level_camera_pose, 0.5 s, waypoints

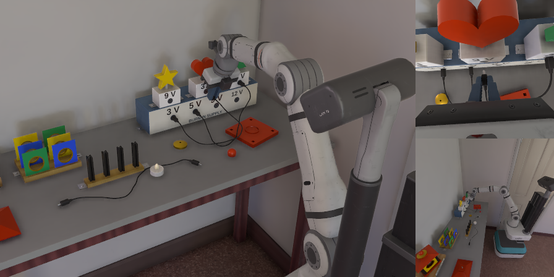R 35 848 1573, -22 91 35, 85 0 53, 11. Camera 1696, 1 54 84, 100 -2 0
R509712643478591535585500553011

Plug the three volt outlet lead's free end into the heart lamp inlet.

R507711646479592533585500553000
